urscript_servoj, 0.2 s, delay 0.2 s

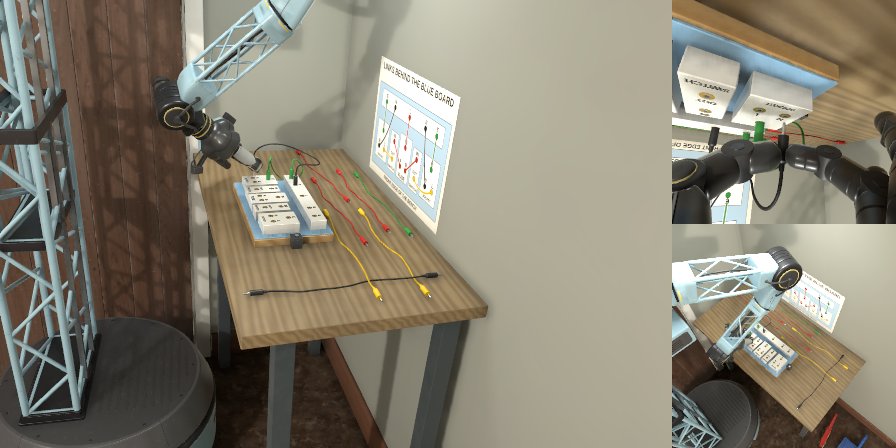R joints 15 98 -1 129 -33 -88 -121, 412 46 83, 66 37 -65, -50 87 -1, 3, tips 0 -15 159, 30 94 177, 0 11 161, -30 98 175. Torso joints 899. Camera 265 -1342 616, 24 86 -44, 97 -23 8
servoj([0.2688, 1.7112, -0.0239, 2.2599, -0.5801, -1.5396, -2.1134])
rq_move(250)
set_thumb([0.000, -0.015, 0.159])
set_index([0.030, 0.094, 0.177])
set_middle([0.000, 0.011, 0.161])
set_ring([-0.030, 0.098, 0.175])
set_torso([0.899])

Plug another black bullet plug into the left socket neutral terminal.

servoj([0.2673, 1.7325, -0.0236, 2.2393, -0.5772, -1.5507, -2.1200])
rq_move(255)
set_thumb([0.000, 0.000, 0.148])
set_middle([0.000, -0.013, 0.144])
